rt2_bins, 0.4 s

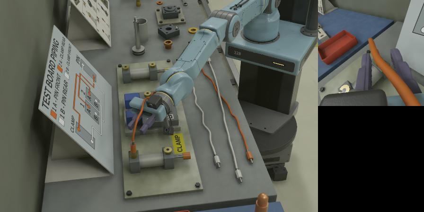R 978 7 123, 99 1 -14, 0 -100 -6, 29. Base. Camera 1678 540 909, -64 -44 -63, -53 85 -5

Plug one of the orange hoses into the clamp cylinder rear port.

0 122 131 133 200 151 116 153 128 128 128
